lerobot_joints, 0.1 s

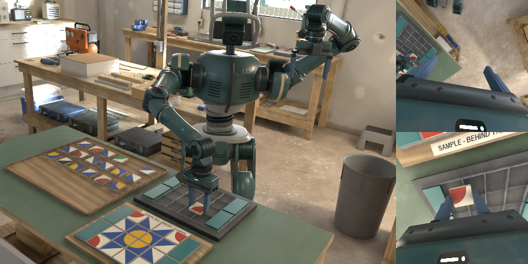R joints 86 16 -102 54 -85 77 75, 594 -135 58, -1 1 -100, -62 -79 0, 47. L joints 157 47 -119 99 -45 106 -132, 349 242 458, 1 0 -100, 0 100 0, 110. Torso joints 426. Base. Camera 1681 -238 750, -93 7 -37, 5 100 7
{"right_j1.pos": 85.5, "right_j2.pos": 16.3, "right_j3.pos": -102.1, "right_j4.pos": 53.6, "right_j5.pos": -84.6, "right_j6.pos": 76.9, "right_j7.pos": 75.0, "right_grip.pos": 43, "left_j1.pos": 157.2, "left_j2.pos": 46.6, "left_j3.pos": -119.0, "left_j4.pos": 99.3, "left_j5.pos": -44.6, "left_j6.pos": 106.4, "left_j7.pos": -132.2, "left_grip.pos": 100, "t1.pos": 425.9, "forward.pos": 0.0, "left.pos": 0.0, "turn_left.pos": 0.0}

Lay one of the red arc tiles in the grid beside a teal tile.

{"right_j1.pos": 84.1, "right_j2.pos": 11.4, "right_j3.pos": -101.7, "right_j4.pos": 44.7, "right_j5.pos": -84.4, "right_j6.pos": 76.8, "right_j7.pos": 71.0, "right_grip.pos": 27, "left_j1.pos": 157.2, "left_j2.pos": 46.6, "left_j3.pos": -119.0, "left_j4.pos": 99.3, "left_j5.pos": -44.6, "left_j6.pos": 106.4, "left_j7.pos": -132.1, "left_grip.pos": 100, "t1.pos": 425.9, "forward.pos": 0.0, "left.pos": 0.0, "turn_left.pos": 0.0}
